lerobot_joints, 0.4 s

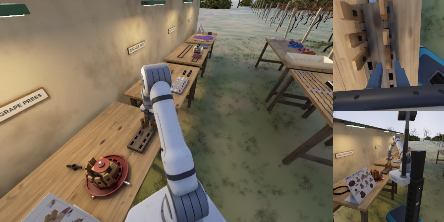R joints 12 44 92 0 43 40, 636 -122 168, 0 0 -100, -79 -61 0, 24. Torso joints 605. Base. Camera -4 108 844, 64 -38 -67, -50 -86 0
{"j1.pos": 12.0, "j2.pos": 44.4, "j3.pos": 92.3, "j4.pos": 0.1, "j5.pos": 43.1, "j6.pos": 40.3, "grip.pos": 22, "t1.pos": 605.4, "forward.pos": 0.0, "left.pos": 0.0, "turn_left.pos": 0.0}

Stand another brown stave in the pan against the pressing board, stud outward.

{"j1.pos": 12.0, "j2.pos": 46.2, "j3.pos": 92.4, "j4.pos": 0.1, "j5.pos": 41.2, "j6.pos": 40.2, "grip.pos": 22, "t1.pos": 605.4, "forward.pos": 0.1, "left.pos": 0.0, "turn_left.pos": 0.0}
